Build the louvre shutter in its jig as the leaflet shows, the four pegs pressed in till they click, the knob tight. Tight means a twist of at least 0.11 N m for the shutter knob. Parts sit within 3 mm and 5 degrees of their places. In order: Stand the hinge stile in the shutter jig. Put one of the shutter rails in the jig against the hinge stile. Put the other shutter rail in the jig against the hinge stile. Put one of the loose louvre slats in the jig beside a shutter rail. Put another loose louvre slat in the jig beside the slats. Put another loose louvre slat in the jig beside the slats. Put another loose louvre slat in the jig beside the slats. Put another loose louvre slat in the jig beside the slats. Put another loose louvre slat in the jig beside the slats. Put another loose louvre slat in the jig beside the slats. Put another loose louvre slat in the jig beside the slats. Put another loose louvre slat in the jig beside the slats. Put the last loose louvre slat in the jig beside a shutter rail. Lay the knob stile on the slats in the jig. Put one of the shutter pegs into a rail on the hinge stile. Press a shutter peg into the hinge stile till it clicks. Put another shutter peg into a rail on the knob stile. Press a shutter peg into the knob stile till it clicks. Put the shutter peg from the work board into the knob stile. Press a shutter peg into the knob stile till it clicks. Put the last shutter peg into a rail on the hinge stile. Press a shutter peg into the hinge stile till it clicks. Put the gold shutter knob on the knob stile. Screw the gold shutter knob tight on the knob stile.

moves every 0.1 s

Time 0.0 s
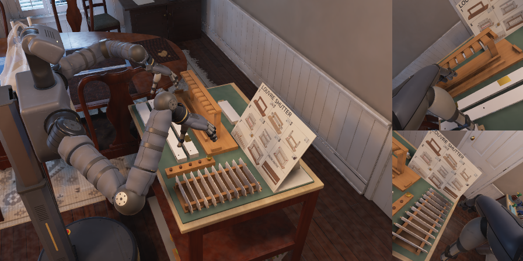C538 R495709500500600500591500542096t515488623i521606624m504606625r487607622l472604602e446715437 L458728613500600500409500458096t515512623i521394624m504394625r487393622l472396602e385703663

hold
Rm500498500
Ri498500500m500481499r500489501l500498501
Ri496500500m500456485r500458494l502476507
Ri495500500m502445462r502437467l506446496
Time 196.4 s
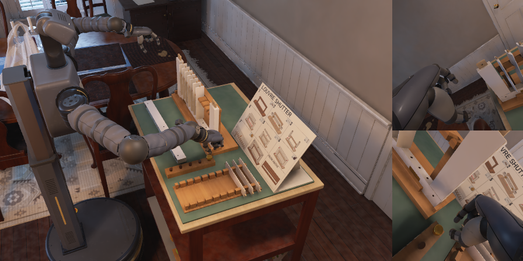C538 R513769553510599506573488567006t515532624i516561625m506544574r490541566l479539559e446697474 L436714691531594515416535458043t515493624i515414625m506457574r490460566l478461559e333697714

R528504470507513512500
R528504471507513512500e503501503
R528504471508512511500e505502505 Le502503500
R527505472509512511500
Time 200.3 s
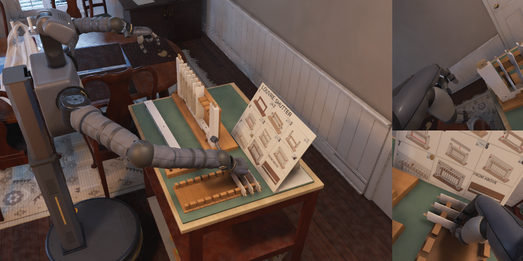C538 R534781533486594531593502537000t515537624i516554625m506544566r490541559l479540553e450707479 L436714691531594515416535458043t515493624i515414625m506457574r490460566l478461559e333698714

R499480500m500500497r500501497l500501498e498487496
R500475500
R494476505498498498500
R483481513493493494500t502513495m500501499r500501499l500501499
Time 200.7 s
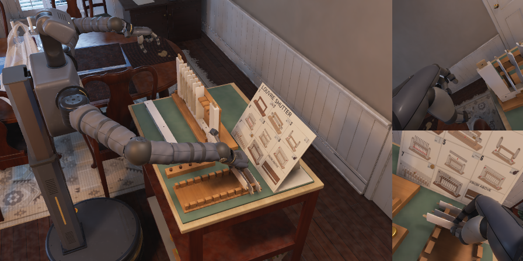C538 R533772534486594530592501538000t515538624i516554625m506545564r490541557l478541551e449702477 L436714691531594515416535458043t515493624i515414625m506457574r490460566l478461559e333697714

R475484520491489490500
R471486523490488489500
R471489524490488489500
R473490525491489488500
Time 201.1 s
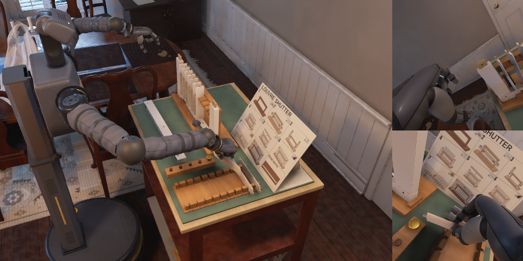C538 R521766542498599515584493554000t515538624i516554625m506546563r490542556l478542551e444697472 L436714691531594515416535457043t515493624i515414625m506457574r490460566l478461559e333697714

R474491525491489488500
R474491525492489488500
R475492525492490487500e498497498
R477492525492490486500e501497501
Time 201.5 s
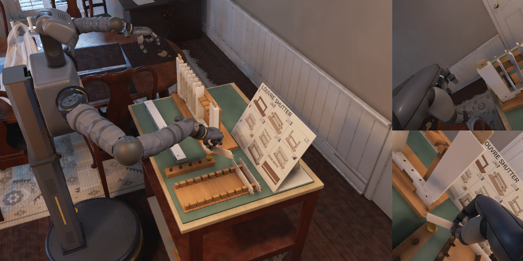C538 R511762552516599504573486567000t515538624i516554625m506546563r490542556l478542551e442695470 L436714691531594515416535458043t515493624i515414625m506457574r490460566l478461559e333697714

R478493525493490485500e502500502
R479494525494491485500
R481494524494491485500
R483494523495491484500
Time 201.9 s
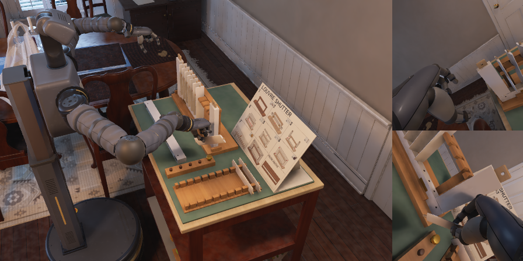C538 R502759563538593498558478578000t515538624i516554625m506546563r490542556l478542551e444696472 L436714691531594515416535457043t515493624i515414625m506457574r490460566l478461559e333698714

R484495523495492484500
R485496523495492484500
R487497523496492483500
R488497523496491483500
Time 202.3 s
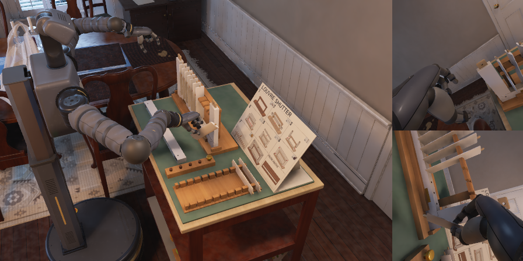C538 R496756573559580498542471586000t515538624i516554625m506546563r490542556l478542551e448699476 L436714691531594515416535457043t515493624i515414625m506457574r490460566l478461559e333698714

R488498522496491484500e511506515
R490499520496492484500e511507515
R491500520496492483500e511510516
R492500520496491483500e510510515
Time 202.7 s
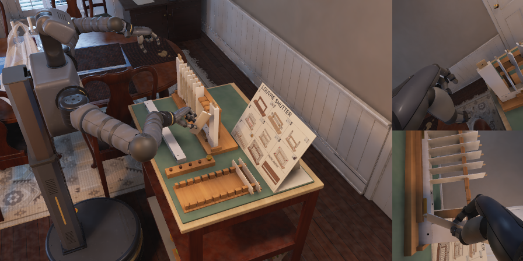C538 R493755582577563503523468592000t515538624i516554625m506546563r490542556l478542551e453703483 L436714691531594516416535458043t515493624i515414625m506457574r490460566l478461559e333697714

R493500519496491484500e509508514
R495500518496491484500
R496500518496491484500
R496501518496491485500
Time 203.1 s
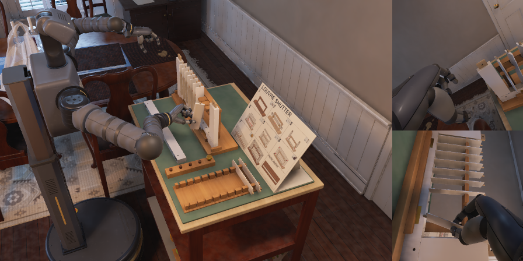C538 R490754591589543511503470595000t515538624i516554625m506546563r490542556l478542551e456707489 L436714691531594515416535458043t515493624i515414625m506457574r490460566l478461559e333698714

R497502517495490485500
R498502517495489485500
R499503516495489485500
R500503516494489486500e505501511
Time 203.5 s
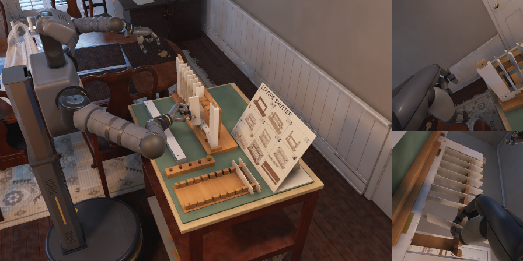C538 R490754598594526521484477596000t515538624i516554625m506546563r490542556l478542551e458710493 L436714691531594515416535458043t515493624i515414625m506457574r490460566l478461559e333698714

R502503516494489486500e505500511
R504503516494489486500e505499510
R506505514495490488500
R509505511496492491500
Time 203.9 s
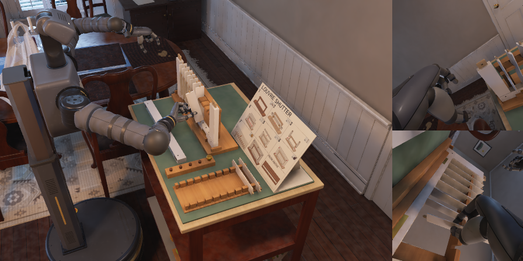C538 R491755605593508535466491593000t515538624i516554625m506546563r490542556l478542551e460710498 L436714691531594515416535457043t515493624i515414625m506457574r490460566l478461559e333698714

R507504507497494495500
R503502503
hold
R500500500500500500500t503512496r499501500
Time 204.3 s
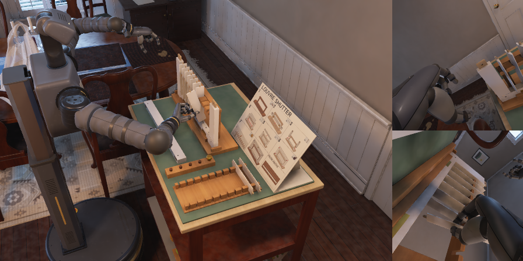C538 R493757608591503541459497591000t515538624i516554625m506546563r490542556l478542551e461710499 L436714691531594515416535457043t515493624i515414625m506457574r490460566l478461559e333698714

hold
R501500500500500501500
R501502500500501503500
R501503500500501503500
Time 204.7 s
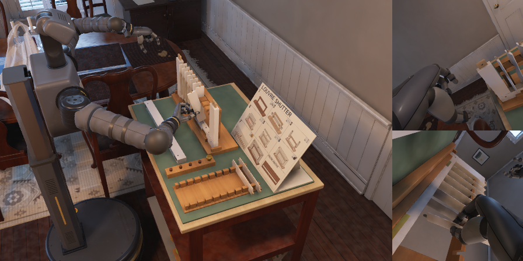C538 R493757608591505541459496591000t516538624i516554625m506546563r489543556l478542551e461710499 L436714691531594515416535458043t515493624i515414625m506457574r490460566l478461559e333698714

R501504501499500503500
R502503501499500503500
R504502501498500505500
R504501501498500505500
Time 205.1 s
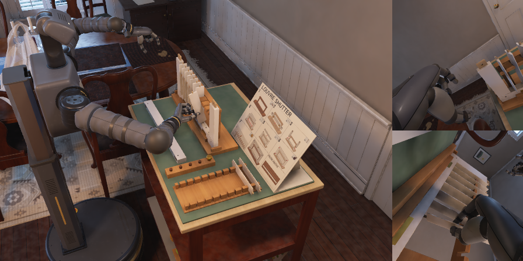C538 R494759609591511541460496591000t516538624i516554625m506546563r489543556l478542551e461709499 L436714691531594515416535458043t515493624i515414625m506457574r490460566l478461559e333698714

R502500501499500503500
hold
hold
R503499502498502505500
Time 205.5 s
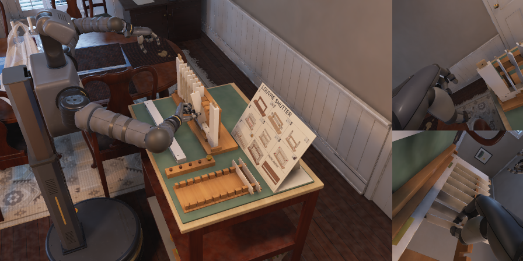C538 R495759609590514540460495591000t516538624i516554625m506546563r489543556l478542551e461709499 L436714691531594515416535458043t515493624i515414625m506457574r490460566l478461559e333698714

R506498504496503510500
R507498504496502511500
R506499503496501510500
R505500502497500508500e503485507
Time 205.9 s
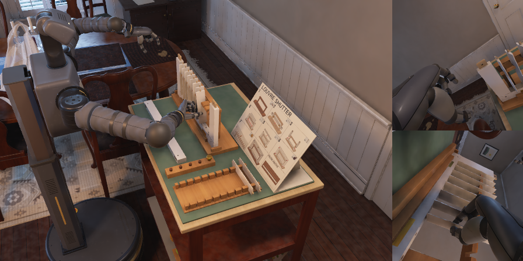C538 R497759610589529536463495593000t516538624i516554625m506546563r489543556l478542551e462703501 L436714691531594515416535457043t515493624i515414625m506457574r490460566l478461559e333698714

R504501501498500506500e502490505
R502501501
hold
R500500500
hold
Rt502510497i502491497
Rt501503499i501497499
Rt500499500i500501500
Rt500498500i499502500
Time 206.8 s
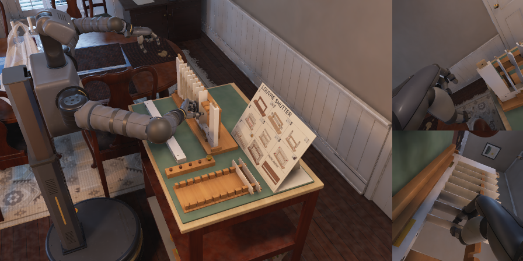C538 R498759611587534536464495593000t515536624i516556625m506546563r489543556l478542551e463701503 L436714691531594515416535458043t515493624i515414625m506457574r490460566l478461559e333698714

Rt500497500i499503500
Rt500497500i499503500
hold
Ri499504500m500499505r500498503l501498503
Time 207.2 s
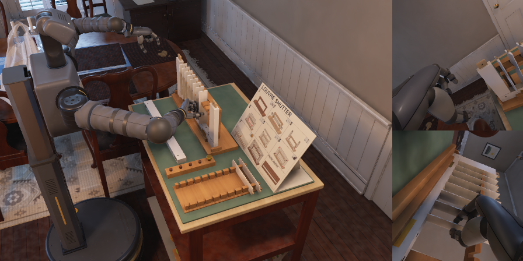C538 R498759611587534536464495593004t515533624i516558625m506546563r489543556l478542551e463701503 L436714691531594515416535457043t515493624i515414625m506457574r490460566l478461559e333698714

Rt500499500m500500505r501497504l500499503
Rm500499505r500498506l501498506
Ri500501500l500499503
R496499498m500498505r500500503
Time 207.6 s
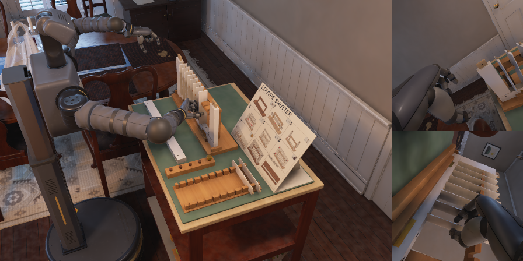C538 R498759611587534536464495593005t515533624i515562625m506544569r490540562l478540556e463701503 L436714691531594515416535457043t515493624i515414625m506457574r490460566l478461559e333698714

R491498496r500500502l500500502
R484499494r500500502
R479499492500501501500m500500502r500500502
R480499491500507505500m500501502r500500502l501500502
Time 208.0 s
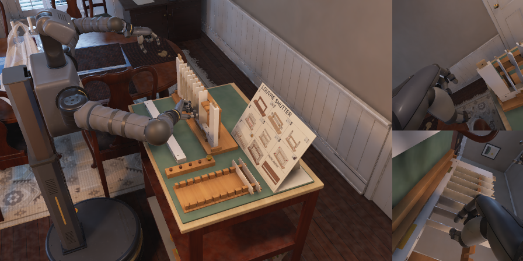C538 R491759607587536534466494594005t515532624i516562625m506543573r490540565l478540558e462700500 L436714691531594515416535458043t515493624i515414625m506457574r490460566l478461559e333698714

R485500491501513508500e502491506
R490500490502515510500
R494500489503515512500
R497499486504515512500
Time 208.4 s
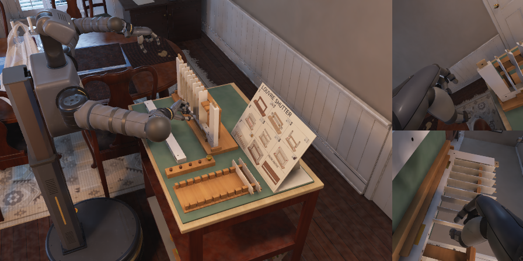C538 R487759602586549517488487598005t515532624i516562625m506544574r490540566l479540559e462698501 L436714691531594515416535457043t515493624i515414625m506457574r490460566l478461559e333698714

R499498484505514512500
R501498483505514513500
R502498482504514514500
R503497481504513514500
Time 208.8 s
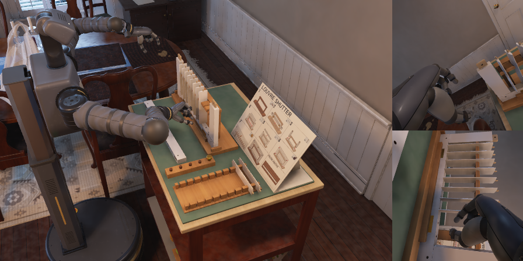C538 R487759594576565503512481597005t515532624i516562625m506544574r490540566l479540559e461697497 L436714691531594515416535458043t515493624i515414625m506457574r490460566l478461559e333698714

R504497479504513514500e493492487
R507497477504513514500e492490486
R509497476504513514500
R511497474504512514500
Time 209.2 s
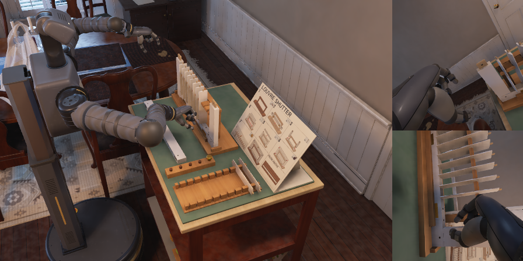C538 R490759584561579494534480592005t515532624i516562625m506544574r490540566l479540559e457694490 L436714691531594515416535458043t515493624i515414625m506457574r490460566l478461559e333698714

R512497473504512515500
R515497472504512515500
R517497471504512514500
R520498470505512514500e486492482
